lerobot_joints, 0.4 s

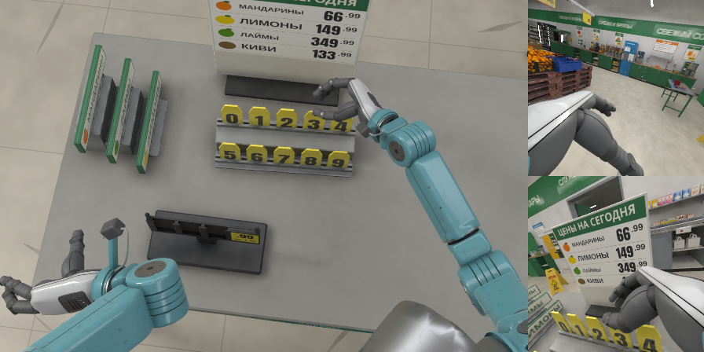R joints 27 15 -9 84 31 -41 52, 635 -194 181, 42 71 -57, 87 -49 3, 21, tips 15 29 124, 21 65 125, 4 65 125. L joints -24 141 37 136 -105 100 20, 434 348 457, 77 21 -61, 27 -96 0, 96, tips 15 12 123, 21 -106 124, 4 -106 125. Torso joints 392. Base. Camera 92 145 1440, 33 -13 -94, -37 -93 0
{"right_j1.pos": 26.5, "right_j2.pos": 15.4, "right_j3.pos": -9.4, "right_j4.pos": 84.4, "right_j5.pos": 31.4, "right_j6.pos": -41.4, "right_j7.pos": 51.8, "right_grip.pos": 22, "right_thumb_x.pos": 15.1, "right_thumb_y.pos": 28.8, "right_thumb_z.pos": 124.2, "right_index_x.pos": 21.1, "right_index_y.pos": 65.2, "right_index_z.pos": 125.3, "right_middle_x.pos": 4.2, "right_middle_y.pos": 65.3, "right_middle_z.pos": 125.3, "left_j1.pos": -24.0, "left_j2.pos": 141.2, "left_j3.pos": 36.7, "left_j4.pos": 136.0, "left_j5.pos": -105.3, "left_j6.pos": 99.5, "left_j7.pos": 20.0, "left_grip.pos": 100, "left_thumb_x.pos": 15.1, "left_thumb_y.pos": 11.9, "left_thumb_z.pos": 123.1, "left_index_x.pos": 21.2, "left_index_y.pos": -105.6, "left_index_z.pos": 124.3, "left_middle_x.pos": 4.1, "left_middle_y.pos": -106.2, "left_middle_z.pos": 125.3, "t1.pos": 391.6, "forward.pos": 0.0, "left.pos": 0.0, "turn_left.pos": 0.0}

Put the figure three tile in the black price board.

{"right_j1.pos": 26.4, "right_j2.pos": 15.1, "right_j3.pos": -9.7, "right_j4.pos": 83.0, "right_j5.pos": 31.5, "right_j6.pos": -39.8, "right_j7.pos": 51.1, "right_grip.pos": 19, "right_thumb_x.pos": 15.0, "right_thumb_y.pos": 31.3, "right_thumb_z.pos": 124.3, "right_index_x.pos": 21.1, "right_index_y.pos": 62.6, "right_index_z.pos": 125.5, "right_middle_x.pos": 4.2, "right_middle_y.pos": 62.6, "right_middle_z.pos": 125.4, "left_j1.pos": -24.0, "left_j2.pos": 141.2, "left_j3.pos": 36.7, "left_j4.pos": 135.9, "left_j5.pos": -105.3, "left_j6.pos": 99.5, "left_j7.pos": 20.0, "left_grip.pos": 100, "left_thumb_x.pos": 15.1, "left_thumb_y.pos": 11.9, "left_thumb_z.pos": 123.1, "left_index_x.pos": 21.2, "left_index_y.pos": -105.6, "left_index_z.pos": 124.3, "left_middle_x.pos": 4.1, "left_middle_y.pos": -106.1, "left_middle_z.pos": 125.3, "t1.pos": 391.6, "forward.pos": 0.1, "left.pos": 0.2, "turn_left.pos": 0.0}
